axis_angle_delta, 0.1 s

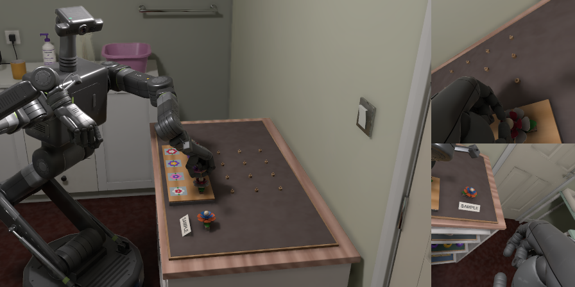R 400 -342 260, 0 0 -100, 100 0 0, 14, tips 17 27 106, 18 67 108, 6 43 74, -10 40 66, -21 39 60. L 618 -46 78, 0 0 -100, -59 -81 0, 0, tips 18 -36 106, 19 -55 108, 7 -44 74, -10 -41 66, -21 -39 60. Base. Camera 1296 -1310 893, -40 81 -43, 89 45 2

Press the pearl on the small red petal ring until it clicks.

right position: 0.0 0.0 0.0; gripper: 1.4; index: 0.0 0.0 0.0; middle: 0.0 0.0 0.0; ring: 0.0 0.0 0.0; little: 0.0 0.0 0.1
left position: 0.0 0.0 -0.4; gripper: 0.0; thumb: 0.0 -0.3 0.0; index: 0.1 0.3 0.0; middle: -0.1 0.0 -0.1; ring: 0.0 0.0 0.0; little: 0.0 0.0 0.0
base: 0.0 0.0 0.0
